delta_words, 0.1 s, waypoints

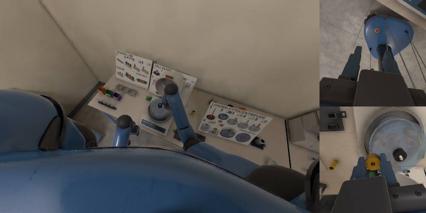R 61 699 364, -1 100 3, -96 -1 27, 29. L -176 734 182, 0 100 0, 99 0 -14, 44. Base. Camera 954, 0 88 47, 100 0 0

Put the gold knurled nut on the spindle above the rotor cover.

R left 47 up 12 away 42 tipnear 2 ccw 21 tipright 1 close 29 L right 0 tipaway 1 B500500500
